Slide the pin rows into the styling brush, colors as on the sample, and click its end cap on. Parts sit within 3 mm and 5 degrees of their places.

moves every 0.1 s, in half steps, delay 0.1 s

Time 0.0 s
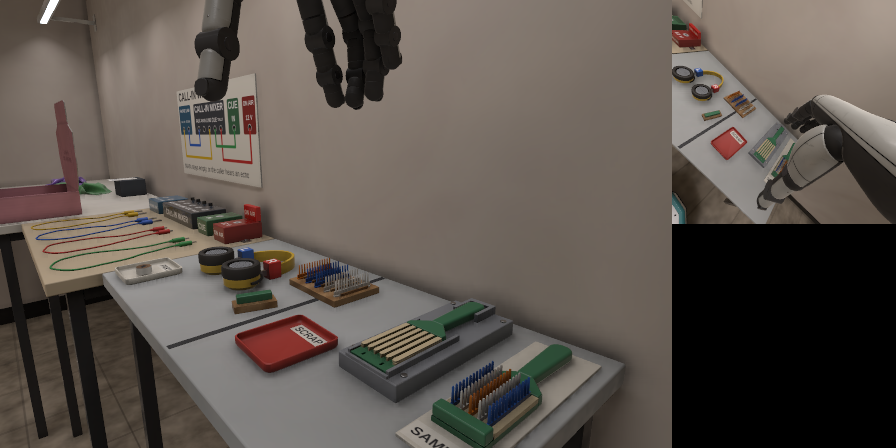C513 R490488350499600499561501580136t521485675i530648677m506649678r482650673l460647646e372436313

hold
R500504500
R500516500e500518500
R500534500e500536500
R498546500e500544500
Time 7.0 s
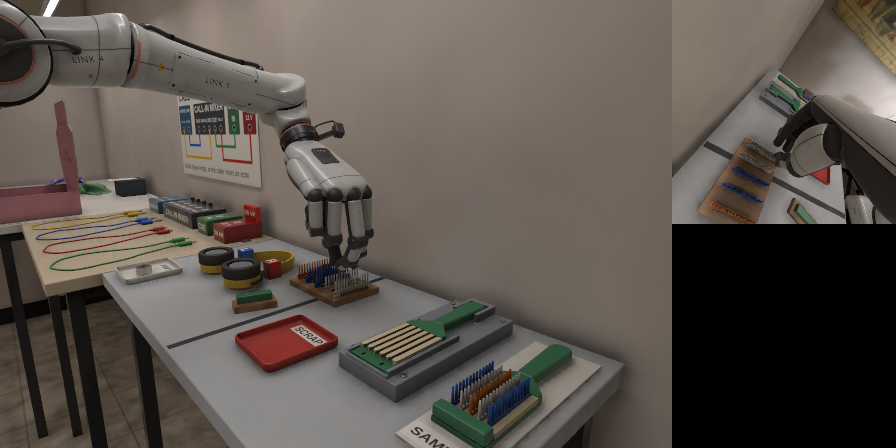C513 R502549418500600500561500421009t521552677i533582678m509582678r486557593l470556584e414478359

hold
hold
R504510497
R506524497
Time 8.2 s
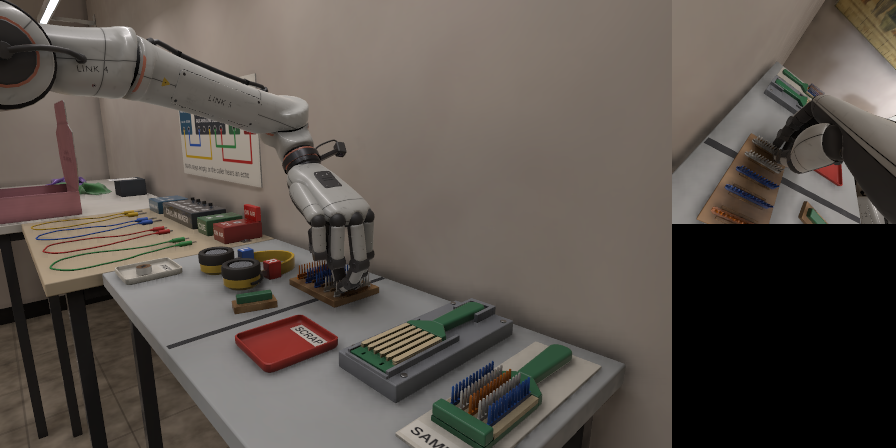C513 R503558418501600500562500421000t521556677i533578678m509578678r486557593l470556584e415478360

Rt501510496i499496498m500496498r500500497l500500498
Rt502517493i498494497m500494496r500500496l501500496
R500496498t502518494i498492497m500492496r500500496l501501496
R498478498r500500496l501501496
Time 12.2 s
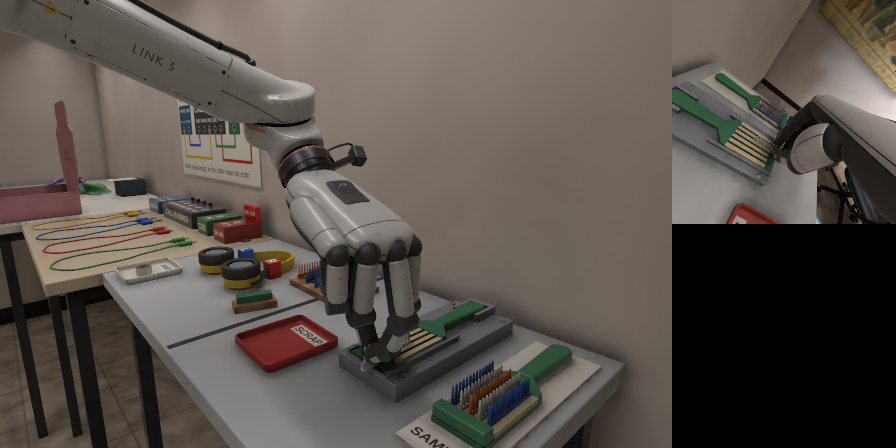C513 R511555357502600492563493423000t522559676i533577678m509577677r486560580l469559573e402460329

R530498523502498498500
R524500520
R517498513t501511497i499494498m499494497r500501499
R507498507t500504499i500498499m500498499
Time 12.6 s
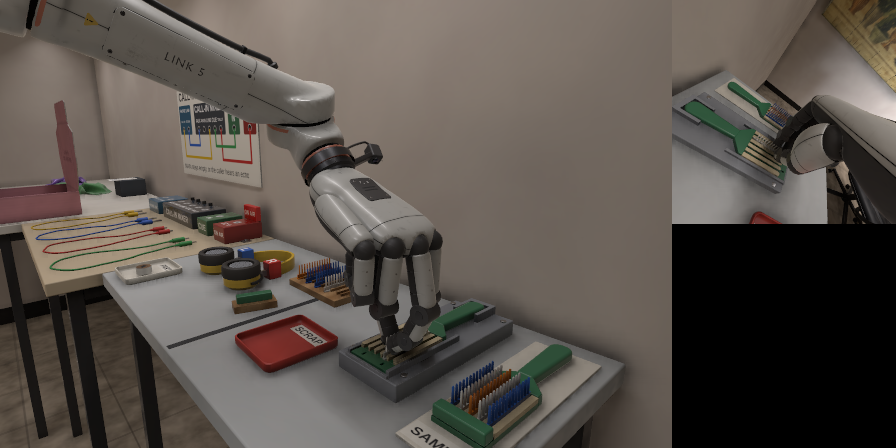C513 R517555362503600493564493423000t522558676i533577678m509577677r486560580l469559573e408463333

Rt501500500i500501500m500501500r500499500
Rt501499499i500502500m500502500r500499500
Ri500502500m500502500
Rt501498500i500502500m500502500
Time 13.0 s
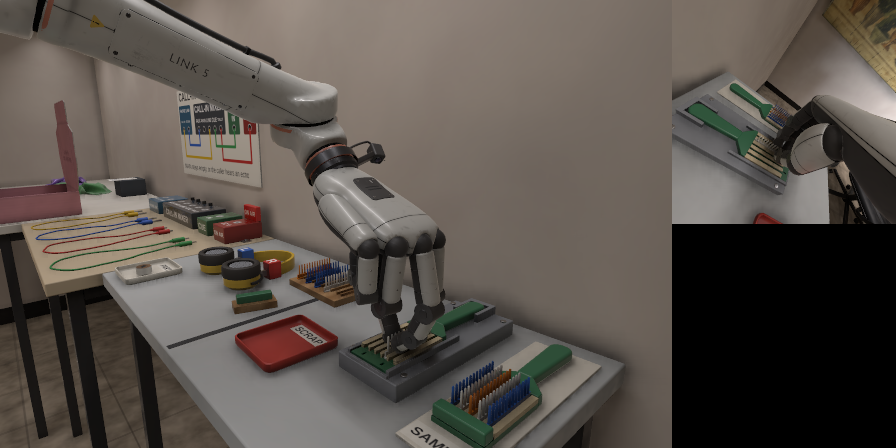C513 R518555363503600493564493423001t521556676i533578678m509579678r486560580l469559573e408463334

Rt501498500i500503500m500503500
R500498498t501498500i500502500m500502500r500500501l500500501
Rt500497500r500499502l500499502
Rr500498509l501497507
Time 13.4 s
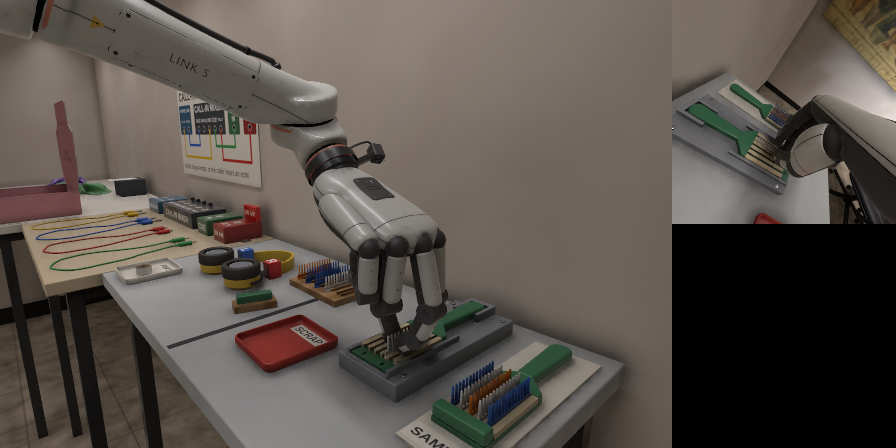C513 R518555363503600493564493423006t522554676i533581678m509581678r486560580l469559573e408463334

Rt500498501r500498507l501498504
Rl501498508
Rr500500503l501499506
R498496498r500500503
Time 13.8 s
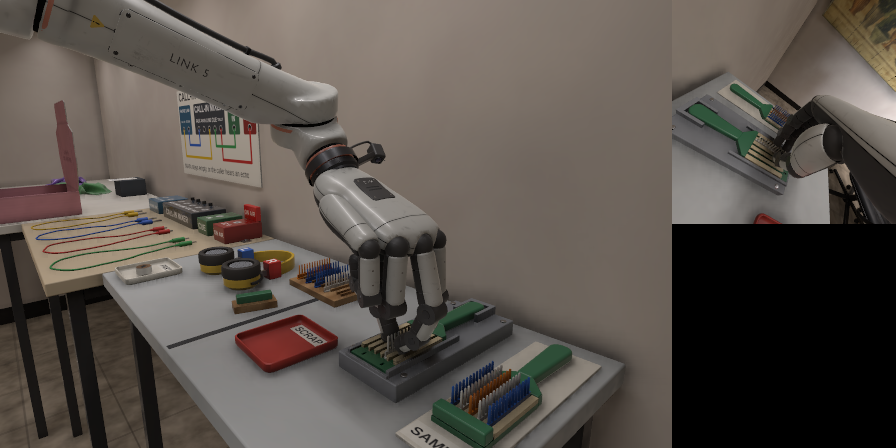C513 R518555363503600493564493423008t521552677i533581678m509581678r486557588l469556580e409463334

R498480498r500500503
R497464505r500500503l500500501
R489458530r500500503
R480464558
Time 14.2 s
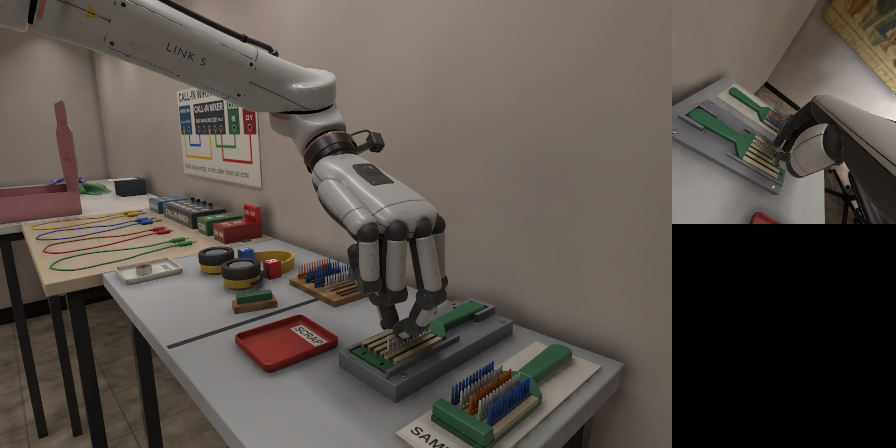C513 R518550364503600493564493423008t521552677i533581678m509581678r486557592l470555584e408463333

R473476578
R471486588502502502500
R471496590505502503500
R471500590507502503500
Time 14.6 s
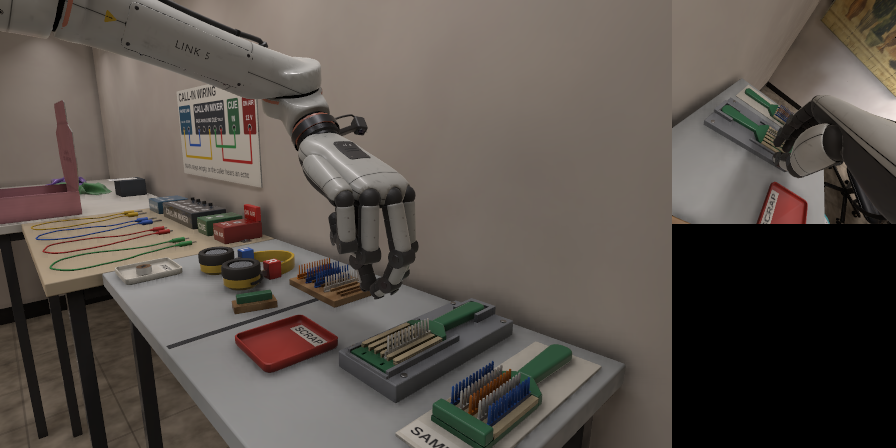C513 R512545382503600494563493422008t522552677i533581678m509581678r486557593l470555584e408465339

R470500593507502503500
R470500593507502503500
R470502593507500503500
R471508588507500505500
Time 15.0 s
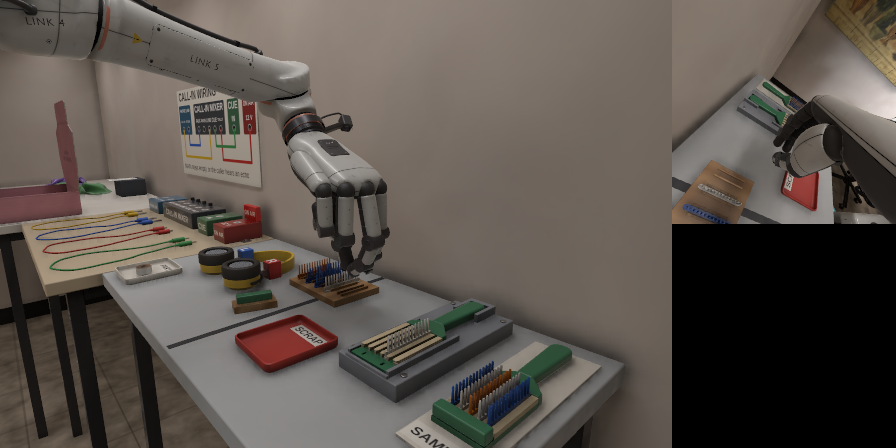C513 R506546402502600498562497421008t522552677i533581678m509581678r486557593l470555584e411470349

R473518580
R478526569
R484524549
R489518532
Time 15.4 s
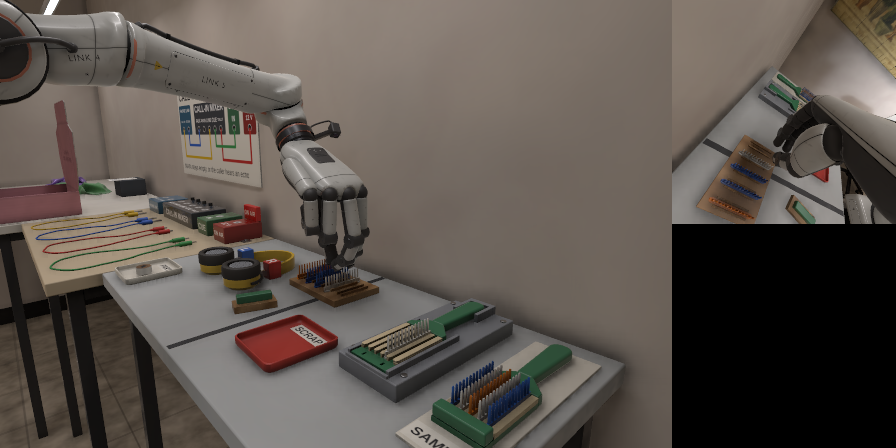C513 R500550420500600499561499421008t522552677i533581678m509581678r486557593l470555584e413477359

R496508513
R498500502
hold
R500498498
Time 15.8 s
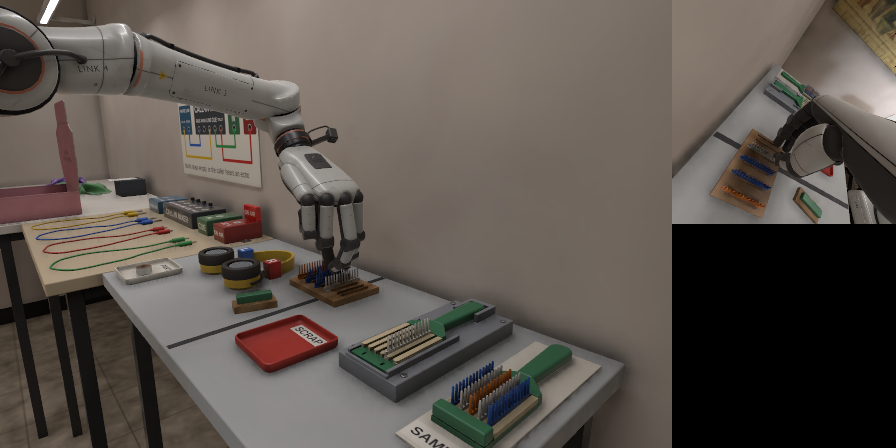C513 R499552423500600500562500421008t522552677i533581678m509581678r486557593l470555584e414479362

R500500498
R500508498
R500518498
R500524498
R500524498
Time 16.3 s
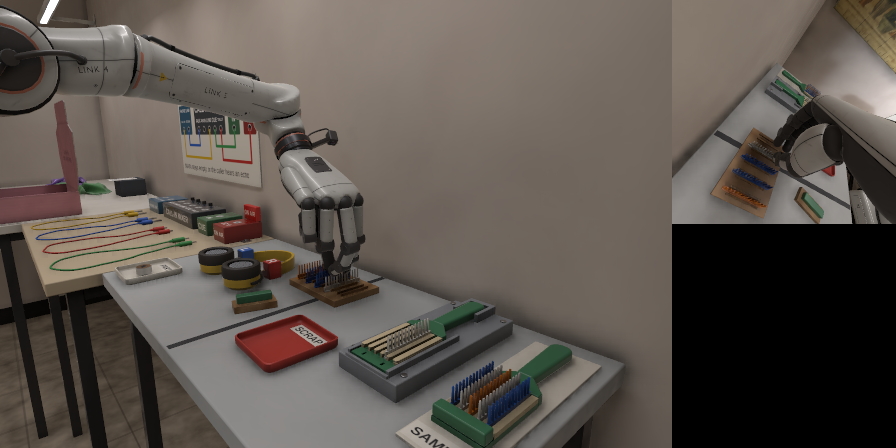C513 R499554423500600500562500421008t522552677i533581678m509581678r486557593l470555584e414479362

R500520498
R500516498t500503500i500497500m500498500
R498508500t500505500i500495500m500495500
R496500503t500505500i500495500
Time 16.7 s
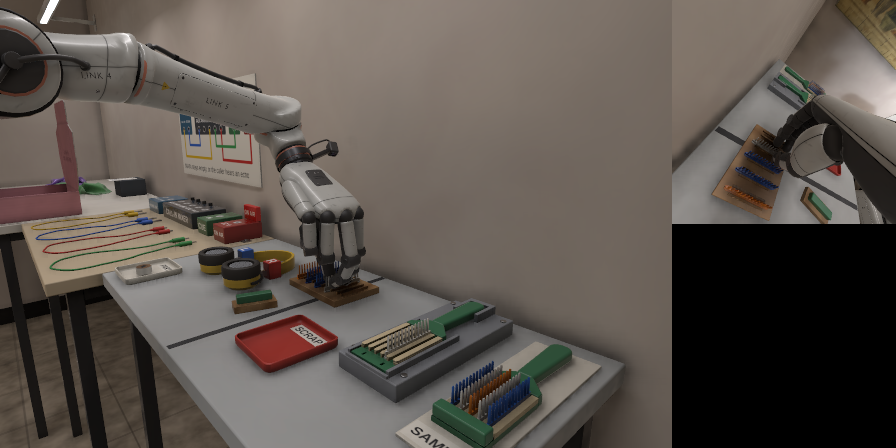C513 R499559423500600500562500421007t522552677i534581678m509581678r486557593l470555584e414480363

Rt500505500i500495500m499495500
Rt500503499i500499500m499499500
Rt501509496i499496498m499497498r499500498l501500498
Rt501516494i498493497m500494497r499500496l501501496
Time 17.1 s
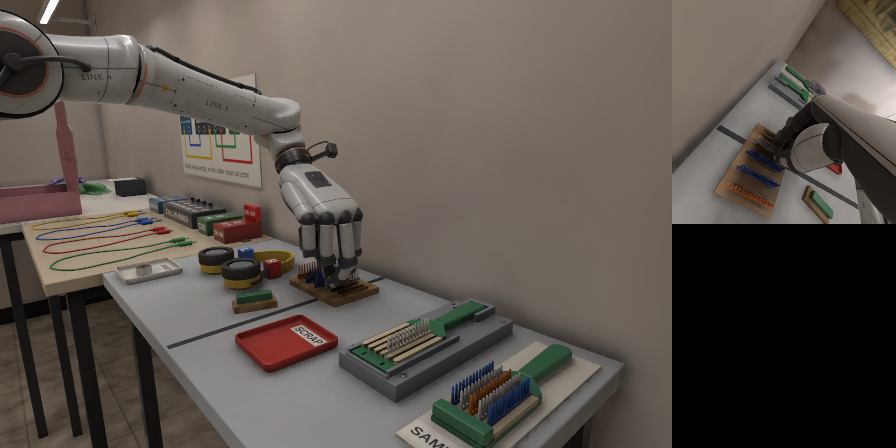C513 R499559423500600500562500421000t522556677i534576679m509577678r486557593l470555584e414480363

R500494498t502517494i498492497m500493496
R500478498i498492497r500500496l501501496
R498458490i498491497m499492497r500501496l501501497
R497448462t501515495m499493497r500501496l501501497
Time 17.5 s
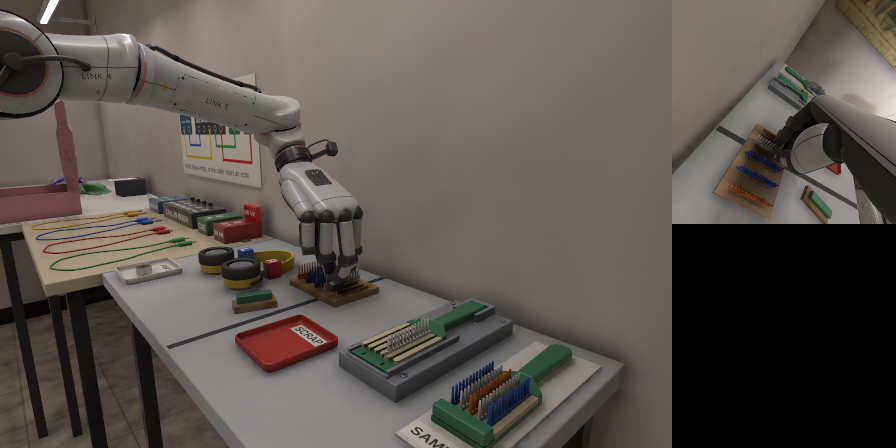C513 R499557423500600500562500421000t522558676i533576678m509576677r486557589l470557580e414480363

R498448429r500501496l500501497
R497460405498500500500
R497478393496500501500t502516494r500501496l500501497
R497492389494500501500
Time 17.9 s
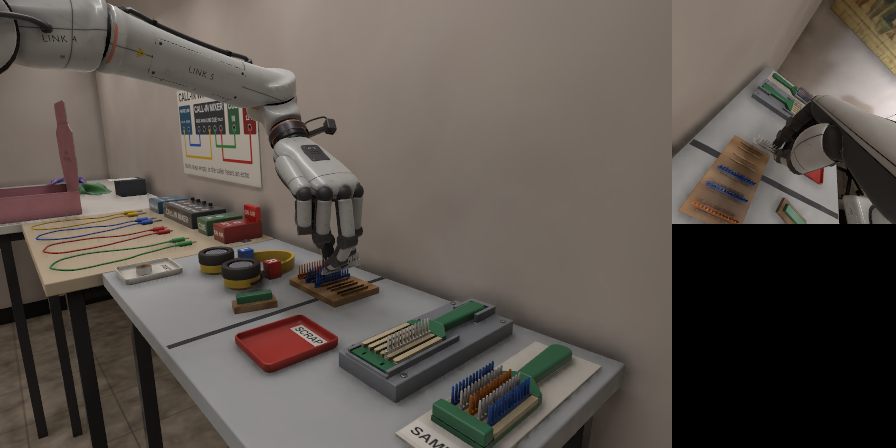C513 R499547410500600500562500421000t521557676i533576678m509576678r486558584l470558576e409471352

R497496389492498501500r500501497l500501497
R497500389490498502500r500501497
R497500389490500502500
R497500391490500500500r499502499l500500499
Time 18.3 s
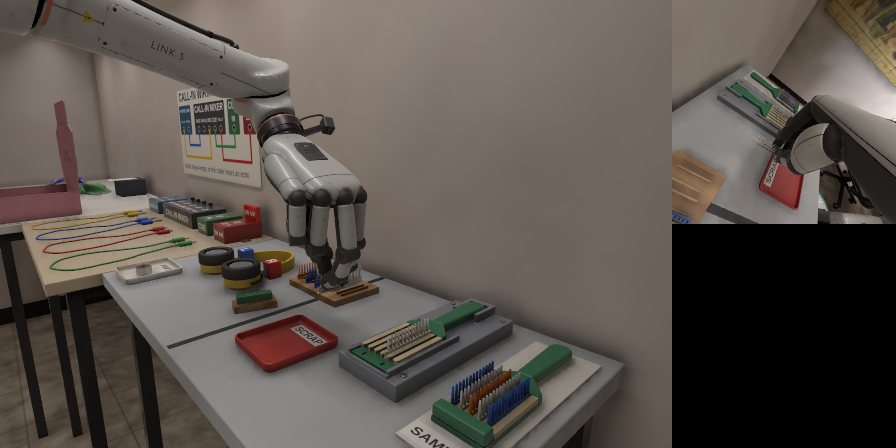C513 R498546386499600496563497422000t521558676i533576678m509576678r486559581l469559573e402463338

R497502391490498500500
R498512397
R498522407
R498526433
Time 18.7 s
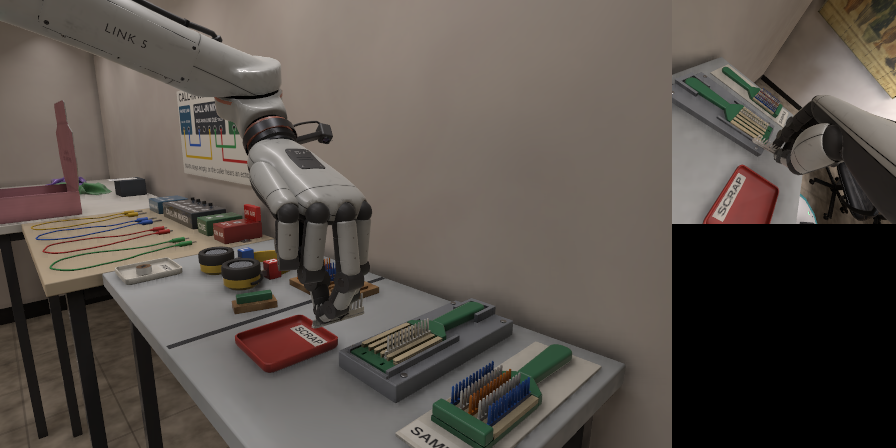C513 R497547362499600491564494423000t521558676i533576678m509576678r485561580l468559572e395458327

R497522462
R499514484
hold
hold
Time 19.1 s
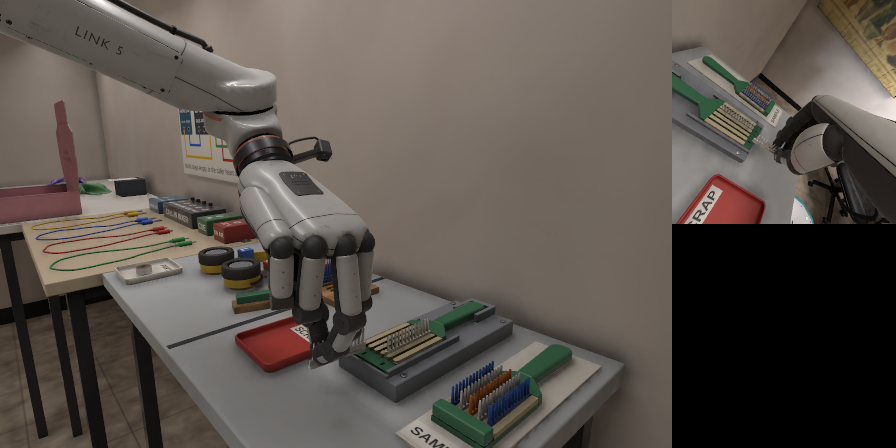C513 R497552352499600491564494423000t521558676i533576678m509576678r485561580l468559572e393457323

R498498500498500500500
hold
hold
R502506500500502500500
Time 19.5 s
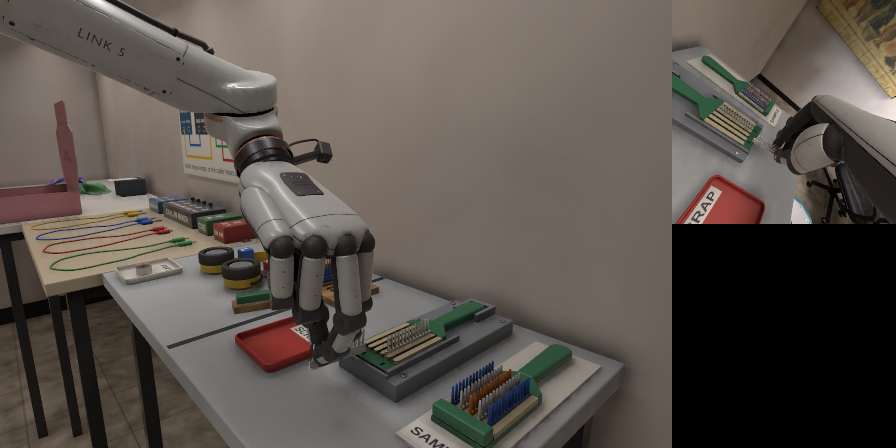C513 R497552352498599490564493423000t521558676i533576678m509576678r485561580l468559572e393457324

R504512499500504500500
R504514501
R502510502
R503506504
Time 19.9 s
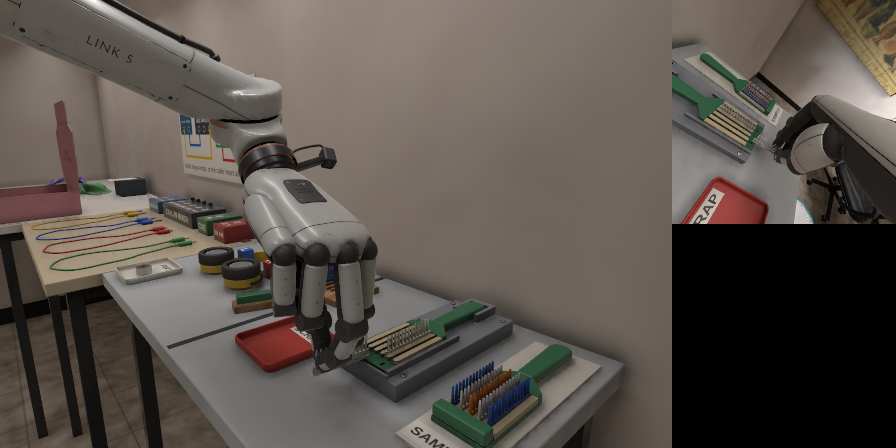C513 R498554352498599490562493422000t521558676i533576678m509576678r485561580l468559572e395458325

R505502505
R510500508
R512498510t501515495i498491496m499492496r500501499
R514500512502500498500
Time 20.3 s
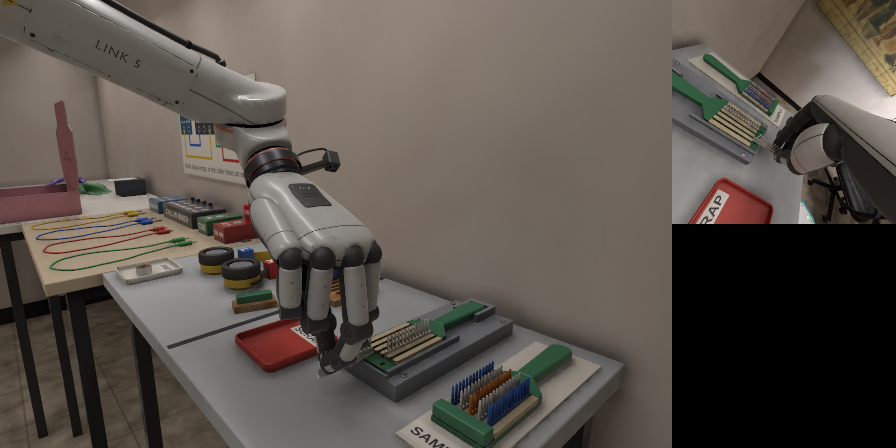C513 R499555354498599490562493422000t521558676i533576678m509576678r485561580l468559572e396458326

R517500513503500495500
R521500517503500495500
R524500518503500495500
R521500517
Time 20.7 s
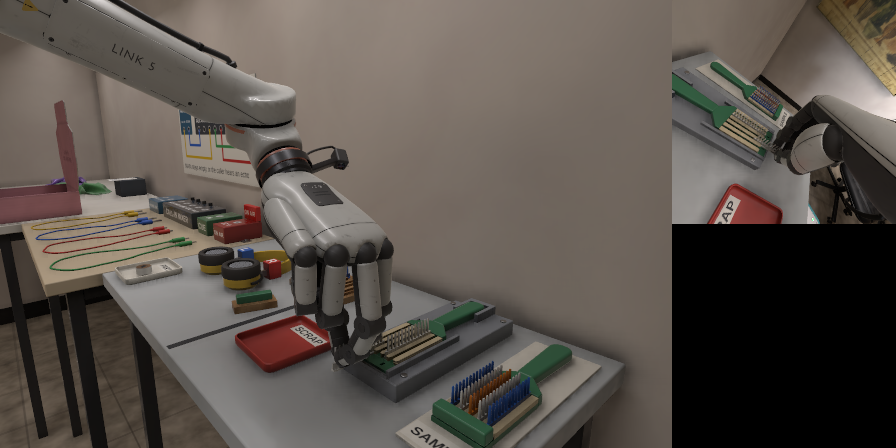C513 R503555357500600491562493422000t521557676i533575678m508576678r486561579l468559572e399459328

R514500512502500498500t502512496i499494498m500494497
R507500505t501504499i500498499m500498499
Rt500499500i500501500m500501500
Rt500499500i500501500m500502500
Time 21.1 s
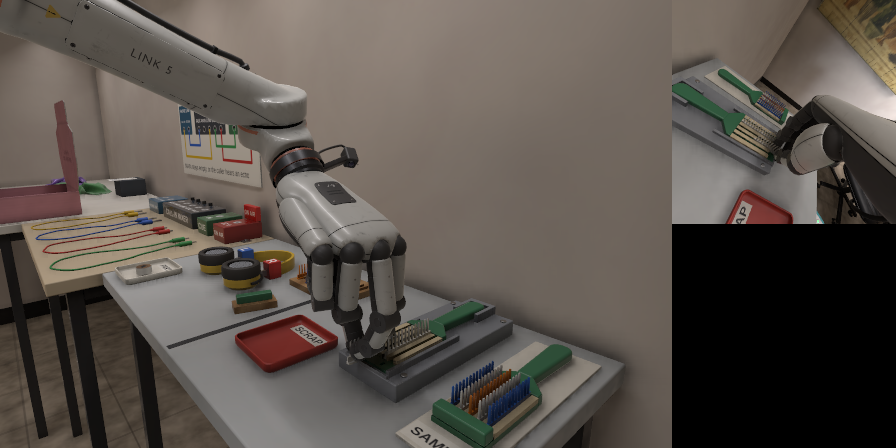C513 R507556360502600492562493422000t521557676i534575678m509576677r486561579l468559572e402460330

Rt500498500i500502500m500502500
Rt500498500i500503500m500503500
Rt500498500i500504500
hold
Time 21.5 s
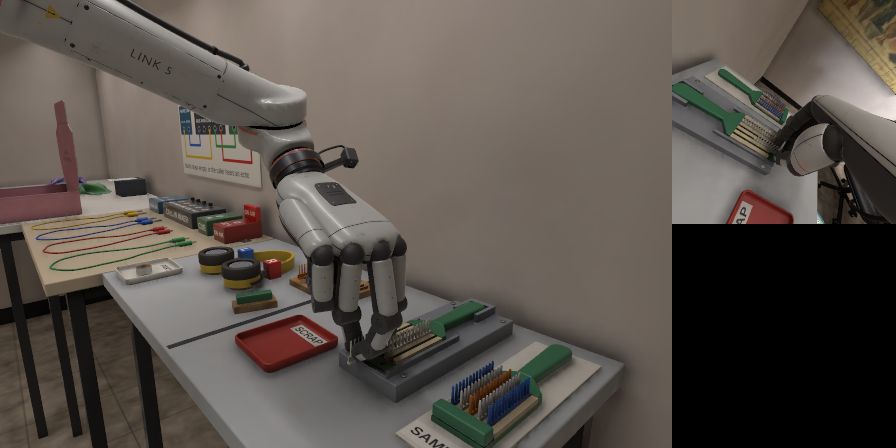C513 R507556360502600492562493422002t520554677i533577677m508579678r486561579l468559572e402460330

Ri500504500
hold
Ri500502501
R493498495i500501501
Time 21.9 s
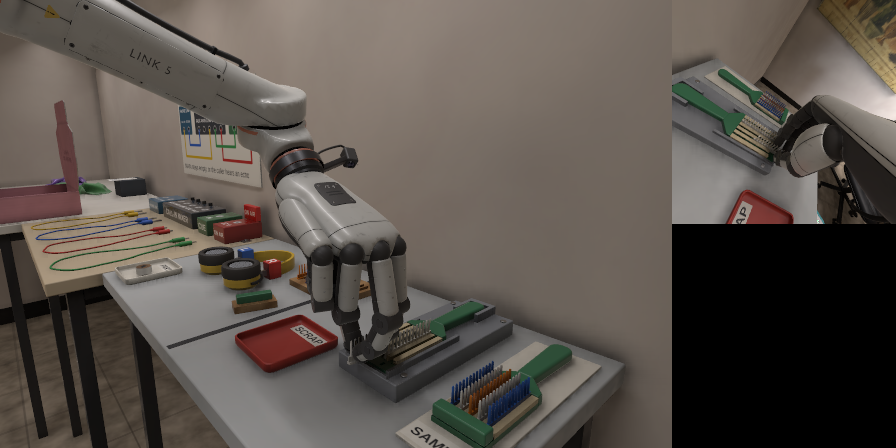C513 R507556360502600492562493422006t520553676i533581677m508580678r486561579l468559572e401460330

R483498487
R472500479m500501500r500499502l500499502
R465500472t501499500r501495505l502496504
R465498472502500502500r500499507l501499506
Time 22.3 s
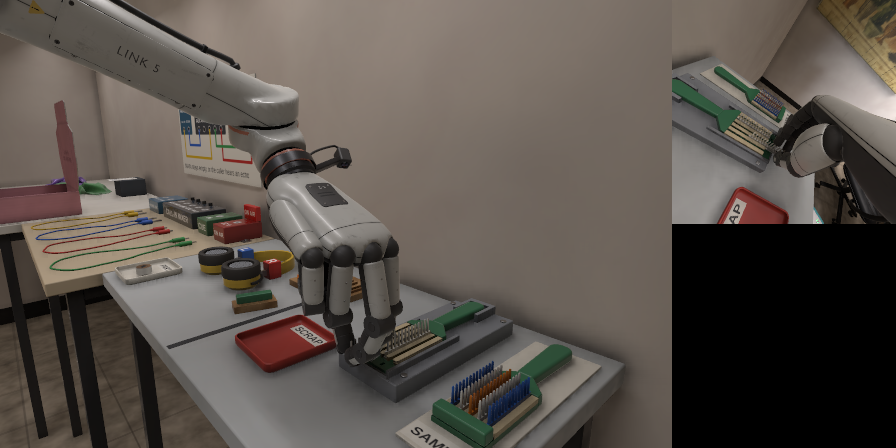C513 R504556357502600492562493422007t520553676i533582678m508580678r486561580l468559572e398459328

R470498479507498503500t501499500r500499505l501499504
R476498490514498508500t500499500r499502507l500501506
R480496500521498513500l501499506
R491496508518498511500r500500503l501499506
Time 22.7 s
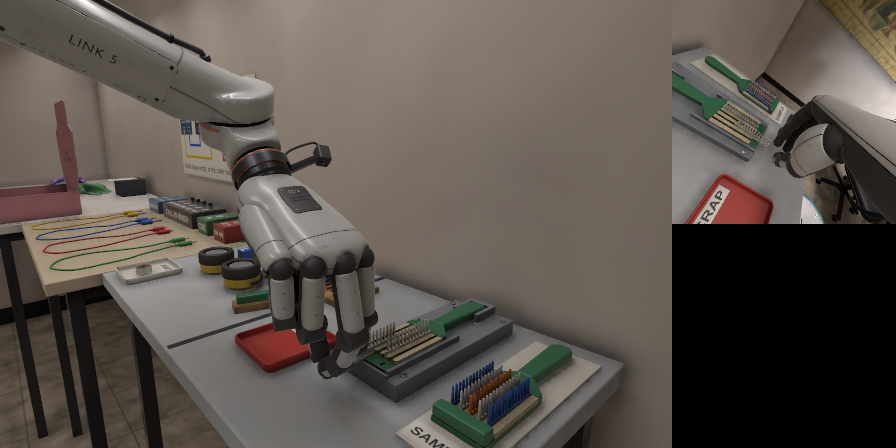C513 R497556353500600498563499422008t521552676i533582678m508581678r486559587l469557579e392457322

R504496513511500506500r500499502
R515498518505500503500
R524500518r500499502
R526500520
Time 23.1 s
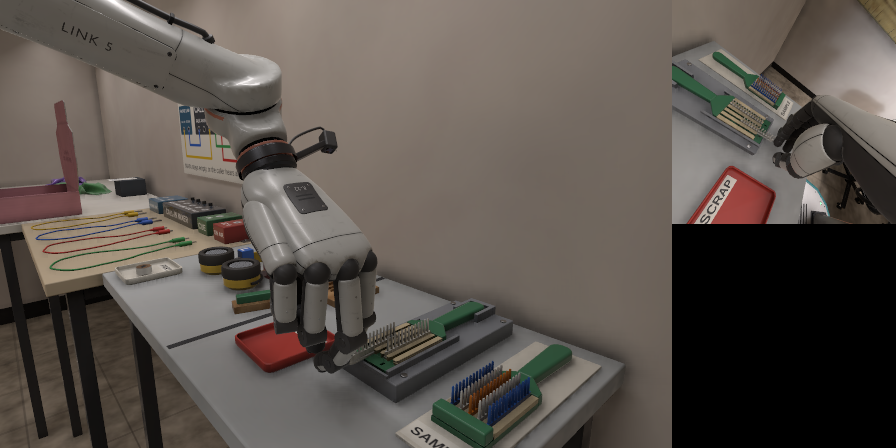C513 R497555357494600508563510423009t521551676i533582678m508581678r486559592l470556585e392457322

R524500520r500499502
R522498519
R519498515
R512498510
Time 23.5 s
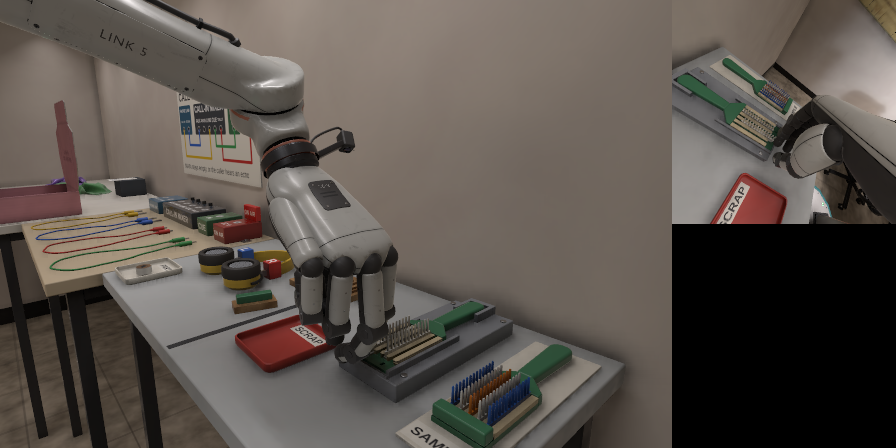C513 R503556361493600507563510423009t521552676i533582678m508581678r486557593l470556585e398458325

R507498505
R502498502
Ri501500500
Ri501501500
hold
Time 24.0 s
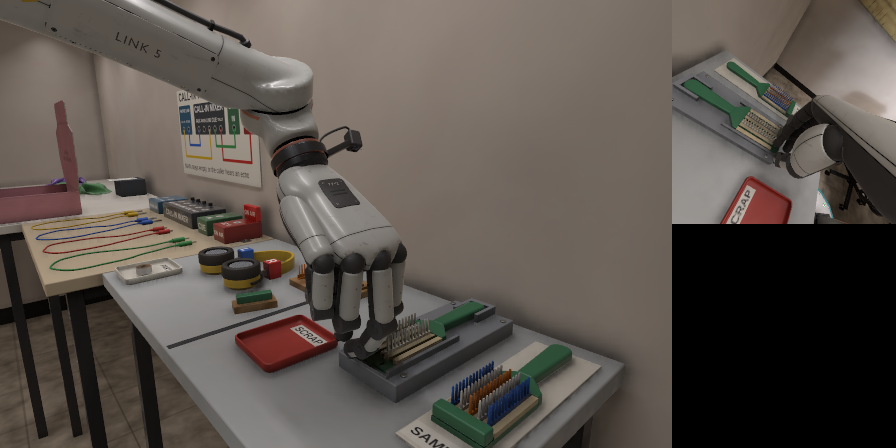C513 R505555363494600507563510423008t521552676i533580678m508581678r486557594l470556585e400459327

R500496500i501502501
R493484495
R487468494
R483456519
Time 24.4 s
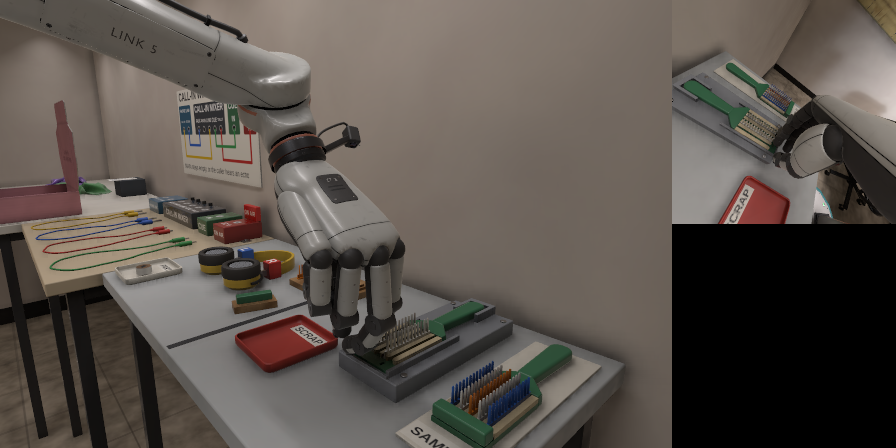C513 R504553362494600508563510423009t521552676i534582678m508581678r486557594l470556585e399459326

R485452553
R488468581498500500500i500499499
R487486598498500498500
R486496606498502498500
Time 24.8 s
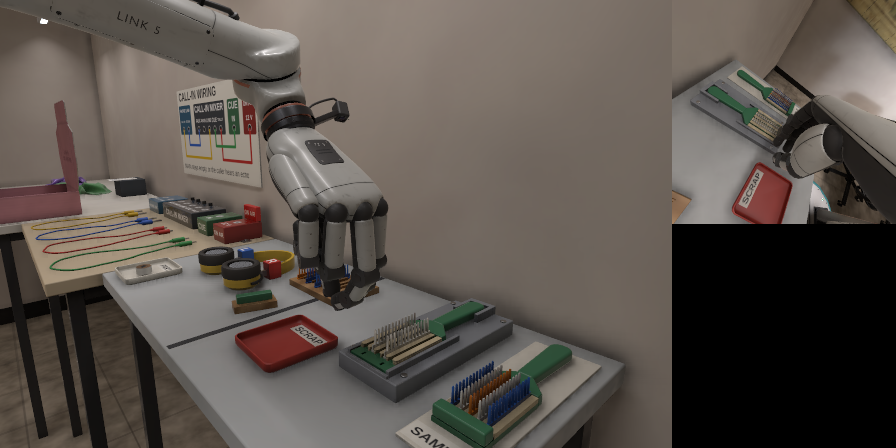C513 R501545375495600507563508423008t521552676i534582678m508581678r486557594l470556585e399459329

R487498610495502497500
R489500608495500497500
R486500606497502496500
R486502606497502496500
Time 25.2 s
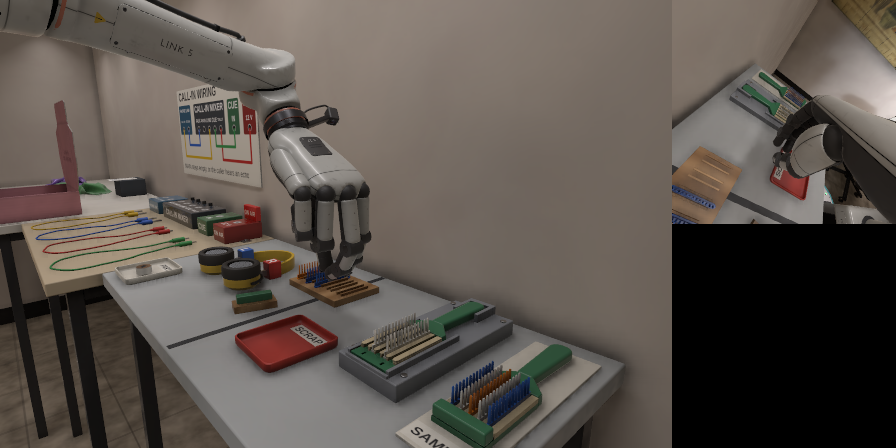C513 R498545399498600503562503422008t521552676i534581678m508581678r486557594l470556585e405465342

R486508604495502497500
R489520597
R491530585
R494528560
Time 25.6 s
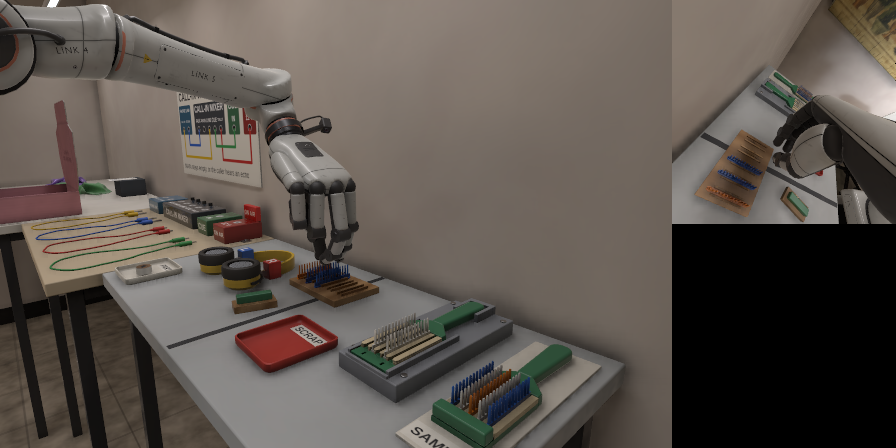C513 R496548421500600499561499421008t521552676i534581678m508581678r486557594l470556585e411475358

R496520537
R499510516
hold
hold
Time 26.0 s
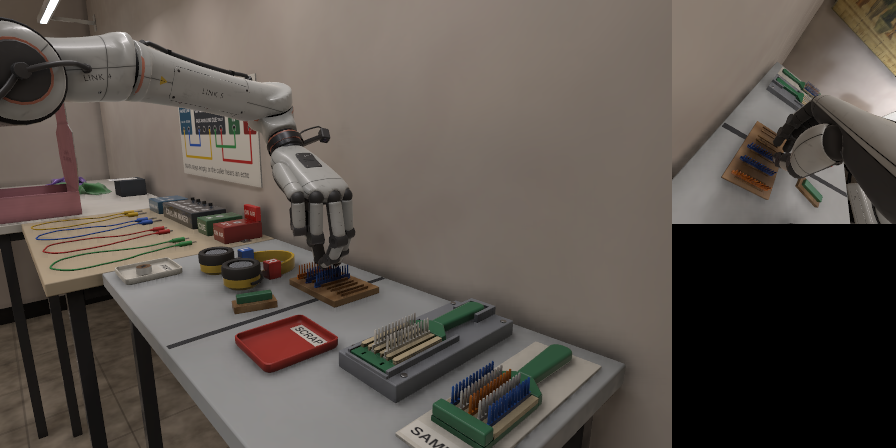C513 R495552428500600499561500421008t521552676i534581678m508581678r486557594l470556585e413482365

hold
R500508498
R500518498
R500524498
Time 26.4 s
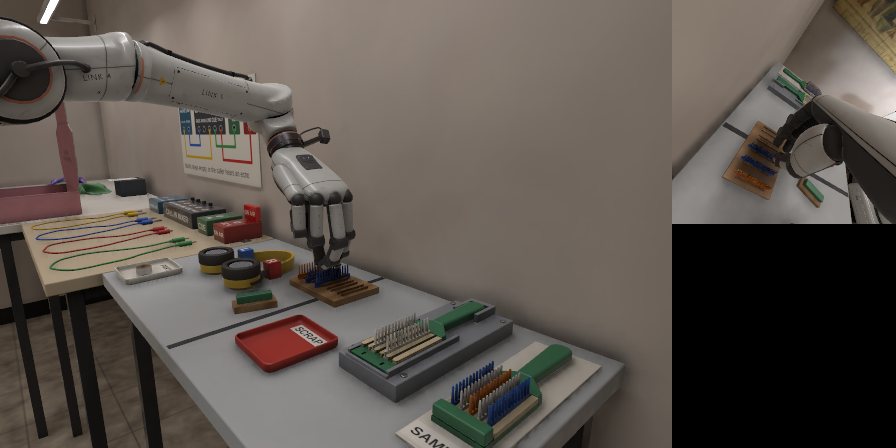C513 R495553428500600500561500421008t521552676i534581678m508581678r486557594l470556585e413481365

R500524498
R498520498
R498516498t500502500i500499500m501498500
R498508500t500504500i500496500m501496500
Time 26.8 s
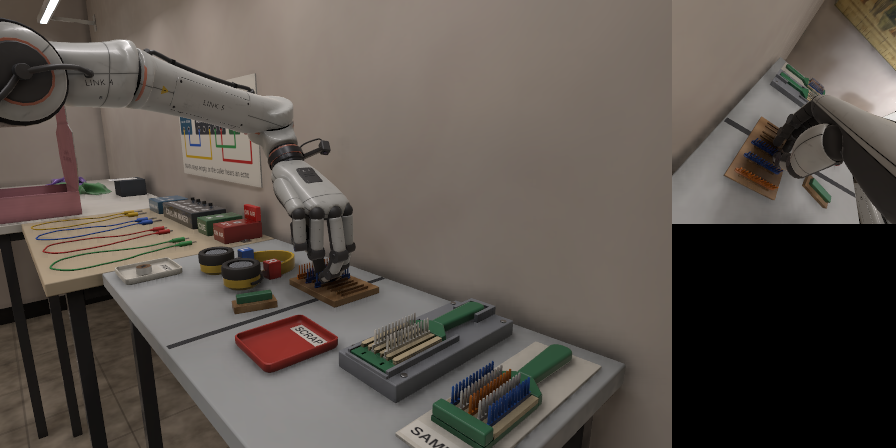C513 R495558428500600500561500421008t521552676i534581678m508581678r486557594l470556585e413482366

R498500502t500504500m500496500
Rt500504500i500496500m500495500
R498498498t500504500i500496500m500495500
Rt500499500i500496500m500499500
